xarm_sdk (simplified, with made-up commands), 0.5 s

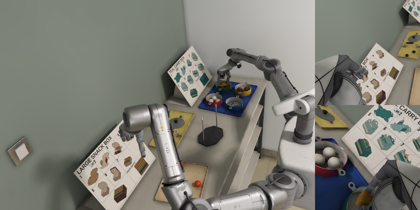R 624 -746 875, 0 0 -100, 94 34 0, 11, tips 15 31 134, 16 69 135, 7 47 74, -11 44 66. L 603 349 1251, 0 0 -100, -87 50 0, 104, tips 9 10 133, 25 -112 135, 6 -113 135, -11 -113 131. Base. Camera 36 987 1995, 47 -68 -56, -87 -47 -15
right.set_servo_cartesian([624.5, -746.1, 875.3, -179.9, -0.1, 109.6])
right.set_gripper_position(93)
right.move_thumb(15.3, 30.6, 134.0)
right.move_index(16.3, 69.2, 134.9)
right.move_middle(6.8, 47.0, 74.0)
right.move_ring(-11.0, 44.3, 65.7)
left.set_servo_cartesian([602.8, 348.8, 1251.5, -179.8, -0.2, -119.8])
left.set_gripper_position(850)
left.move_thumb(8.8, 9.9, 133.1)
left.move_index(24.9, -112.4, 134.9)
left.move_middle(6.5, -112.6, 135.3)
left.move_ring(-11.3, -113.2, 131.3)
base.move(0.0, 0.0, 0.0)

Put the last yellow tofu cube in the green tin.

right.set_servo_cartesian([627.9, -747.3, 830.9, -180.1, -0.1, 110.8])
right.set_gripper_position(0)
right.move_thumb(13.3, 34.5, 133.0)
right.move_index(16.4, 65.5, 134.0)
right.move_middle(6.7, 47.0, 74.0)
right.move_ring(-11.0, 43.9, 66.1)
left.set_servo_cartesian([603.3, 348.7, 1251.2, -179.8, -0.3, -119.8])
